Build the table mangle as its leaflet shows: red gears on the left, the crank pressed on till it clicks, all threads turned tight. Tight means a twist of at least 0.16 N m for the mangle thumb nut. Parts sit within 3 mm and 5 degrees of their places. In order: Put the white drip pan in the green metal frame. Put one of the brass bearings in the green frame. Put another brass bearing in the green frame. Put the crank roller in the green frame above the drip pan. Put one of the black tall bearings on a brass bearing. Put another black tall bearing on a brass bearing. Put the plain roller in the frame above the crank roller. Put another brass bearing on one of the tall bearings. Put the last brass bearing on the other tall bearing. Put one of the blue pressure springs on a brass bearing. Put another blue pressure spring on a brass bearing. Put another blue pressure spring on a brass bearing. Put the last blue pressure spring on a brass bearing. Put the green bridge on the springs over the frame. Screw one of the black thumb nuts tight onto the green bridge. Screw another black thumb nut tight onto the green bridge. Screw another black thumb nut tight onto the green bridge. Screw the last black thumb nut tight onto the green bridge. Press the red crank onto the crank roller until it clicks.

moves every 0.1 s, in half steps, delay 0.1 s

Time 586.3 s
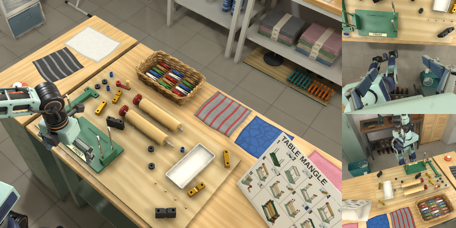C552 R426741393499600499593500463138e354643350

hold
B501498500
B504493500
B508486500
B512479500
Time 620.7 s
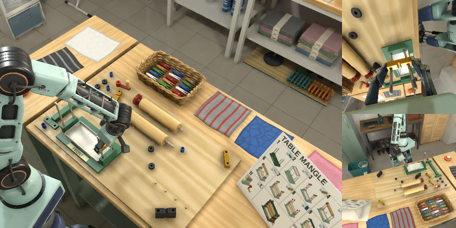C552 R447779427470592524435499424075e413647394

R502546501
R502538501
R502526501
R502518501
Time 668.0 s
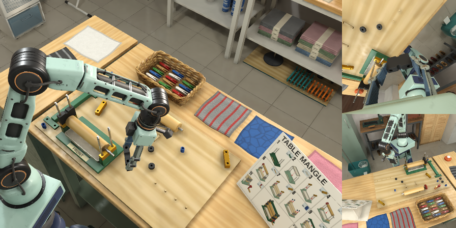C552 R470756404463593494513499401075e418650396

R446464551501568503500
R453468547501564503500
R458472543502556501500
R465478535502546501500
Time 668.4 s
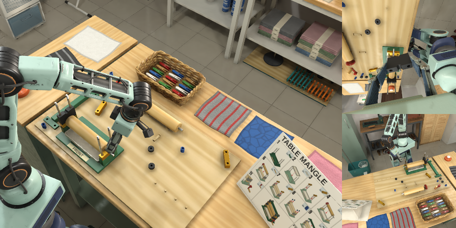C552 R458748417466593515458499409075e403643387

R472482527500536500500
R481488519500526500500
R488494512500516500500
R494496506502508501500
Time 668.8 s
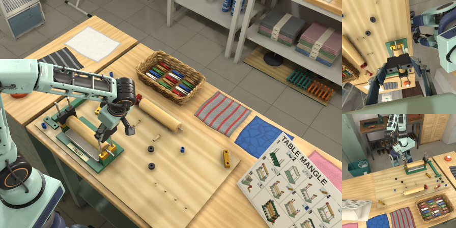C552 R452745422471593522438499422075e397642382

hold
hold
hold
R500500500
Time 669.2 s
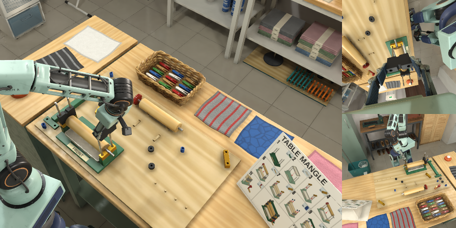C552 R452744423471593524435499424075e396641381

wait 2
R499502502
R497504505
R493504508
R493504508
R493504508
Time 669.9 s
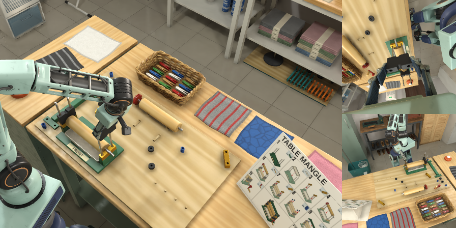C552 R451745424471593524435499424075e396641382

R493504508
R493504508
R494504506
R494504506499500502500
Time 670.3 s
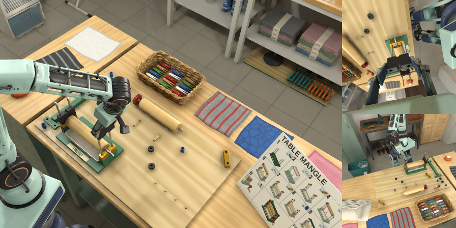C552 R449746425471593524435499424075e395641382

R493502508
R493504508
R494504506
R495506504
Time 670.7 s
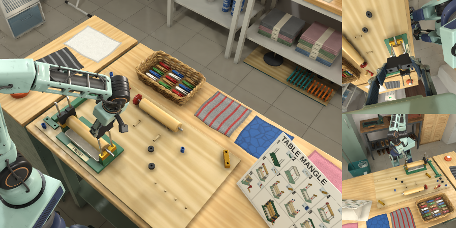C552 R448747427470593523435498424075e395641382

R495508504
R498510503
R500510500
R500510500
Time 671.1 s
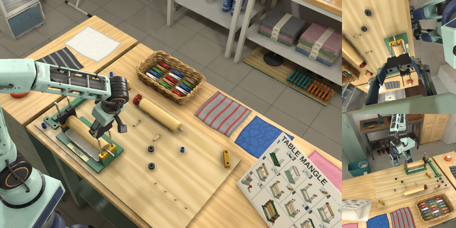C552 R447749428470593523435498424075e396642383

R500510500
R500510500
R500510500
R501510498
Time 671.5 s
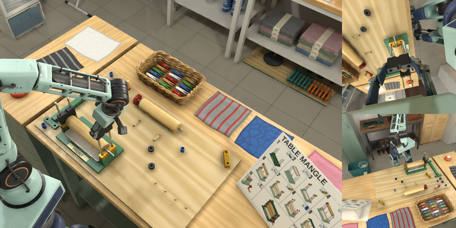C552 R447751428470593523435498424075e397642383

R501510498
R500510500
R500510500
R500508500
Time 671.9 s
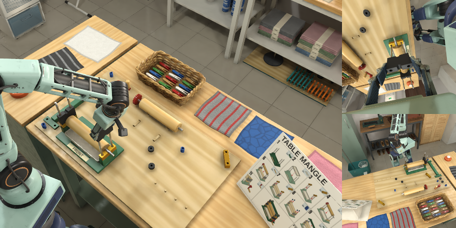C552 R447753427470593523435498424075e398642384

R500500500
hold
hold
hold
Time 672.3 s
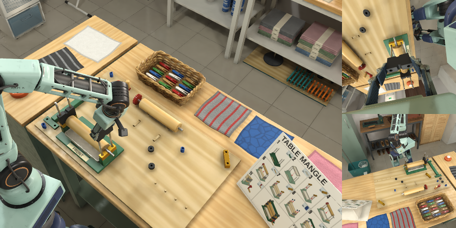C552 R447753427470593523435498424075e398642384

hold
hold
R501502498502500504500
R501504498504500505500
R499502502498502496500
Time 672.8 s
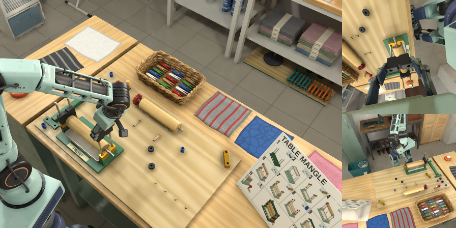C552 R447753427469592524435498424075e398642385

R495498504490500485500
R495498501499500486500
R499500497511500497500
R504502500503502511500
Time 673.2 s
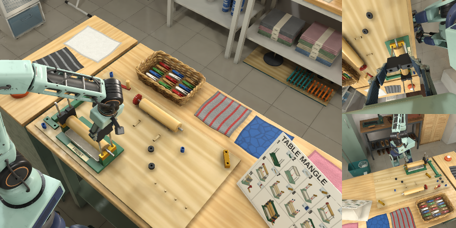C552 R446754427476594523435502424075e394641382

R506502506488500516500
R504504505491500507500
R500504500503500495500
R499502497
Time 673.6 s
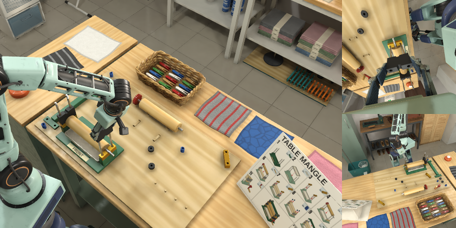C552 R447754428469593520435495424075e399642386

hold
hold
hold
R500518500
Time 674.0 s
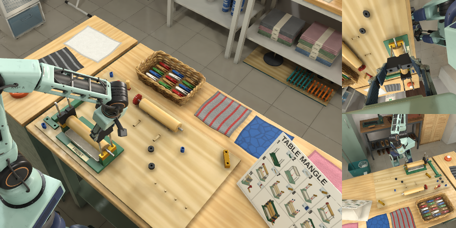C552 R447754427471593522435498424075e397642384

R500542500502500501500
R502560501
R500572500
R500570500
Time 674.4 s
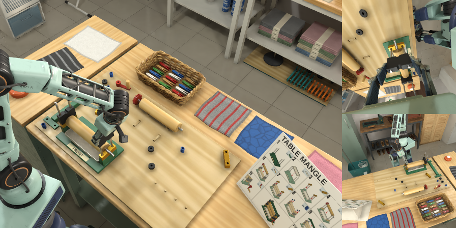C552 R447764427471593523435498424075e402643388

R500564500
R500554500
R500544500
R500530500
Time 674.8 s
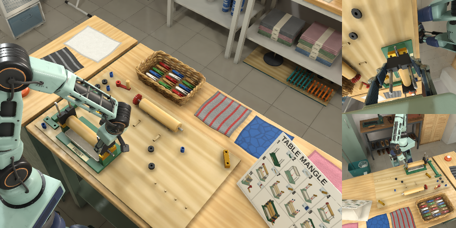C552 R447779427471593523435498424075e411647397

R500518500
R500510500501500498500
hold
hold
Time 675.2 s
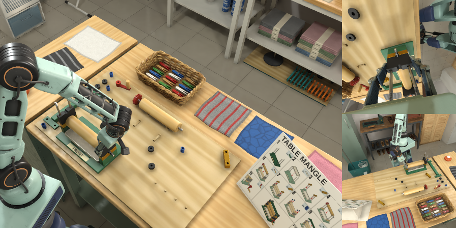C552 R447781427471593523435498424075e413648398

R500502500
R500500500501500498513
hold
hold
hold
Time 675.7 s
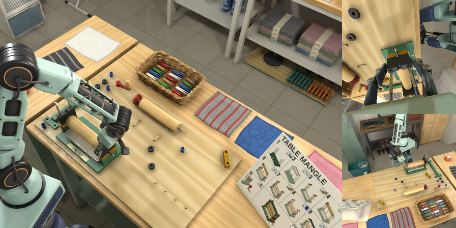C552 R447781427471593523435499424086e412648398

hold
hold
R500480500
R500456500
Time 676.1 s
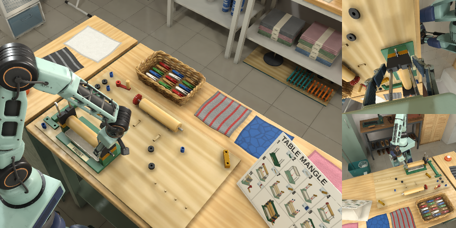C552 R447779427471593524435499424088e411647397

R498430499
R500408500
R502396501
R506396506
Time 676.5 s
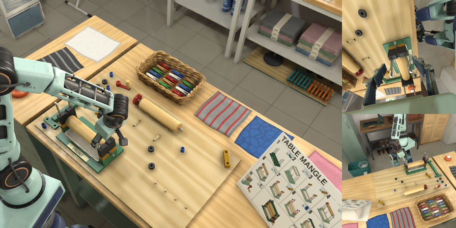C552 R447761427472593524435500424088e400643387

R516408524497500498500
R531428542493500496480
R548458564491498492500
R559490580492498490500
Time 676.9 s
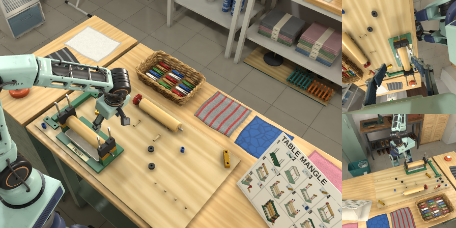C552 R453745436475595519435499424076e398642387

R564516587490500489500
R562532584490500489500
R563542582493500489500
R562550579494500487500
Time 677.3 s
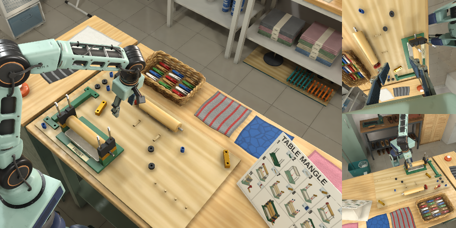C552 R467751454482598512435498424068e409648403

R559554577494500487500
R557558576493500489500
R556562573493500489500
R554564570493500489500
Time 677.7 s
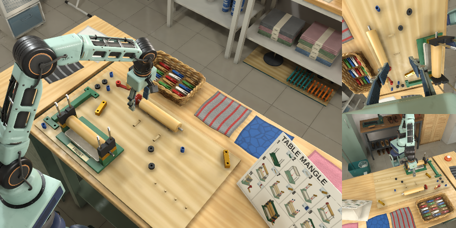C552 R480763470490599505436498424068e419660420

R550564568493500489500
R546562560495500490500
R538554549496500491500
R529544536498500492500
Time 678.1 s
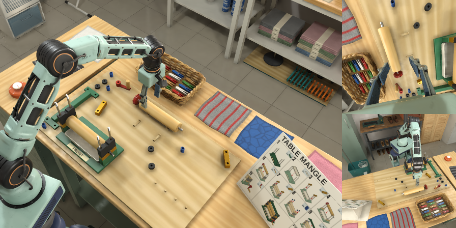C552 R488774482496600500435497424068e424671431

R520534526
R512524514499500497500
R506512506
hold
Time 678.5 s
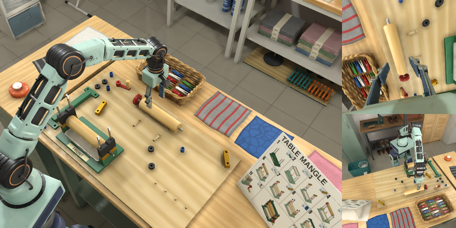C552 R492781486499600498435498424068e428680437

hold
R500478500501500498540
R500456500501500498540
R498426499500500500540
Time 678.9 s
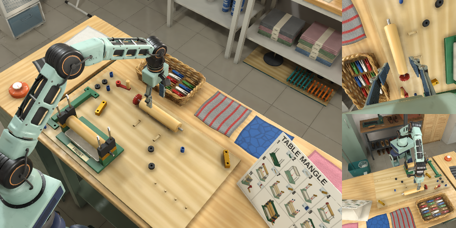C552 R492776486500600499435499424077e426677435

R498408499500500500540
R500398500500500500540
R500402500500500500535
R501418498
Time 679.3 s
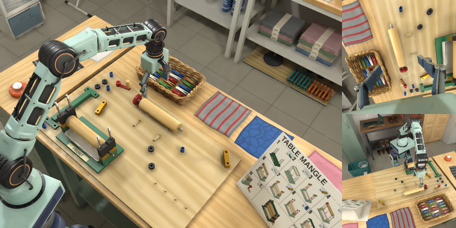C552 R492758487500600500436500424124e425673432

R501432498500502500500
R499454497
R500472500500500500500
R500488500
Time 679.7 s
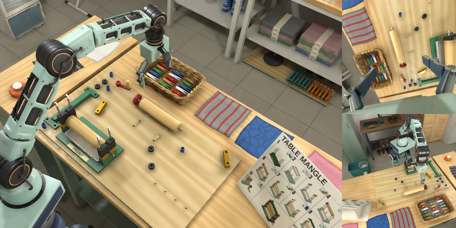C552 R492744486500600500435500424138e424670430

R500498500
hold
hold
R500504500500500500460
R500512500500500500460
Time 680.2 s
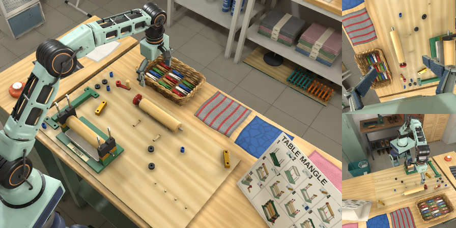C552 R492744486500600500435500424138e424670430

R499540502500500500460
R501568503500498500460
R501588503499498502460
R501594503499500502467
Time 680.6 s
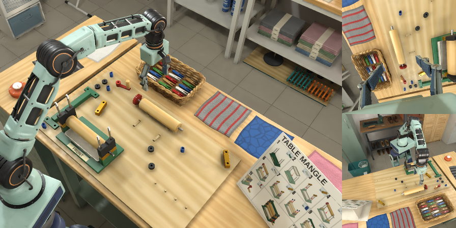C552 R492752487500600500435500424101e424671431

R502592501
R499582502
R499570502
R499556502
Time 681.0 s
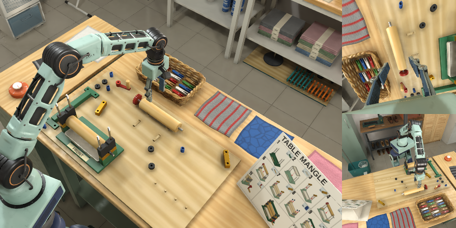C552 R492772487499600499435499424068e426677435

R500538500
R501524498
hold
R500502500
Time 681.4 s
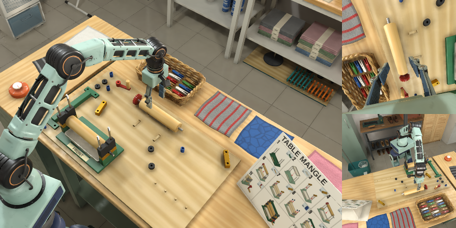C552 R492781487499600499435499424068e428680437

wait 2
R500500500
hold
R501502498
R505514496
R510528492
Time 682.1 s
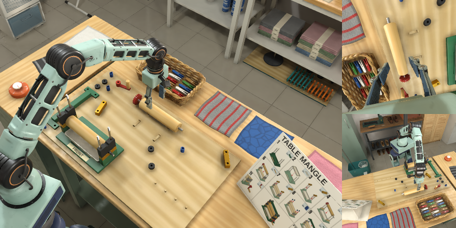C552 R492782487499600499435499424068e428680437

R513542489
R514550488
R510552492
R505552496
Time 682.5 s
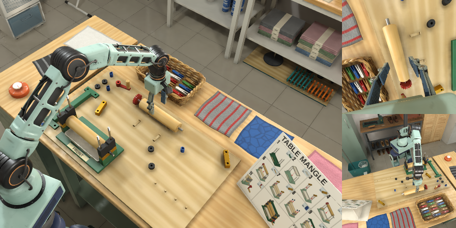C552 R495791484499600499435499424068e431684438

R503548499
R500540500
R502528501
R500518500
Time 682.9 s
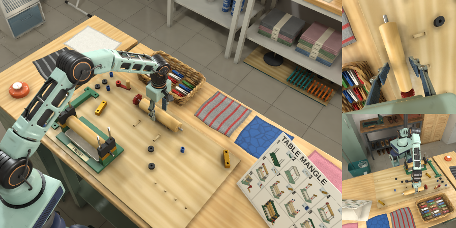C552 R495801484499600499435499424068e433689439

R500508500
R500502500
hold
R500500500500500500470
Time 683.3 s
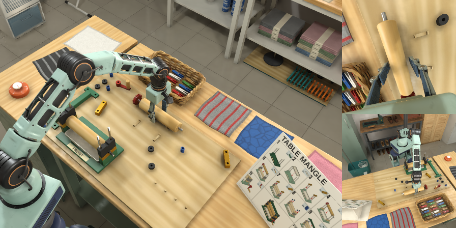C552 R495803484499600499435499424068e433689440

hold
hold
hold
hold
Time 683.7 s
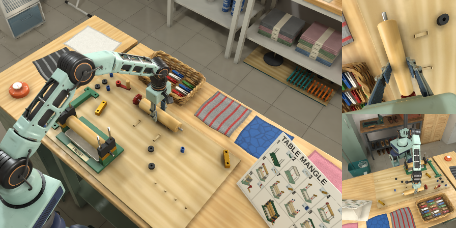C552 R495803484499600499435499424049e433689440

hold
hold
hold
R498480499
R497456498
